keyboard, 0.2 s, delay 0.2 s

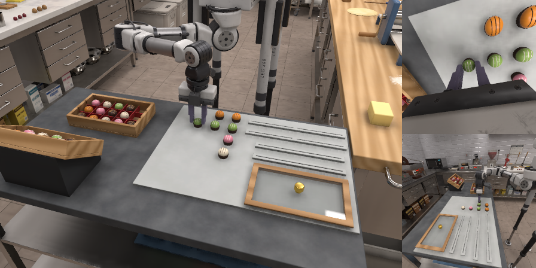R -11 567 863, -1 100 1, 96 1 -27, 28. Base. Camera 603, 0 59 81, 100 0 0

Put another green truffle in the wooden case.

> a8 r22 w2 e2 x4
